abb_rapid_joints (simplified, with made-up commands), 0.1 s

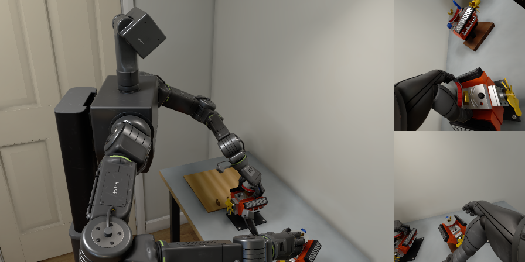R joints -38 79 25 108 134 -35 -1, 448 -327 275, 2 81 -58, 100 -1 1, 81, tips 12 -21 97, 17 101 98, 3 101 98, -11 101 96, -23 96 79. L joints 56 35 -83 115 29 -74 42, 460 59 127, 6 25 -97, -81 58 10, 48, tips 14 -9 104, 19 -67 105, 6 -72 105, -9 -34 56, -18 -33 50. Torso joints 816. Base. Camera 206 -1035 940, 4 89 -45, 100 -4 2
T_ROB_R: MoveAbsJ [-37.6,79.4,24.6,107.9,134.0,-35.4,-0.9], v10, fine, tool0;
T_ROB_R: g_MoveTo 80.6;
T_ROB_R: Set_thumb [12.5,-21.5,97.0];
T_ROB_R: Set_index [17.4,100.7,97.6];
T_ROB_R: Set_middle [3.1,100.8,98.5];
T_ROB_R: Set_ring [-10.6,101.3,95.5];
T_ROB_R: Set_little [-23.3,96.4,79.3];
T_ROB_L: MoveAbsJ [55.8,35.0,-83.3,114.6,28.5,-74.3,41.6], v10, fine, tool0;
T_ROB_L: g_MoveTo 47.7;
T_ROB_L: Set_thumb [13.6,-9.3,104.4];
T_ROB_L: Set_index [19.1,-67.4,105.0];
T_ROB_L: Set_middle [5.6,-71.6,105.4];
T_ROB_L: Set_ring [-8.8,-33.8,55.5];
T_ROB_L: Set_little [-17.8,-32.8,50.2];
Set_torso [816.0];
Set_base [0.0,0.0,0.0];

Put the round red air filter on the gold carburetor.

T_ROB_R: MoveAbsJ [-37.3,79.7,24.0,107.6,134.4,-35.2,-1.3], v30, fine, tool0;
T_ROB_R: Set_thumb [11.6,-20.8,97.7];
T_ROB_R: Set_index [17.3,100.1,97.8];
T_ROB_R: Set_middle [3.2,100.4,99.1];
T_ROB_R: Set_ring [-10.5,101.0,95.1];
T_ROB_R: Set_little [-23.5,97.6,77.9];
T_ROB_L: MoveAbsJ [56.1,34.7,-83.2,113.9,29.3,-74.6,41.3], v30, fine, tool0;
T_ROB_L: g_MoveTo 33.1;
T_ROB_L: Set_thumb [13.1,-13.7,104.9];
T_ROB_L: Set_index [21.1,-78.9,105.0];
T_ROB_L: Set_middle [3.6,-65.6,104.9];
T_ROB_L: Set_ring [-8.6,-33.6,55.7];
T_ROB_L: Set_little [-17.6,-32.8,50.5];
Set_base [0.1,-0.1,0.0];
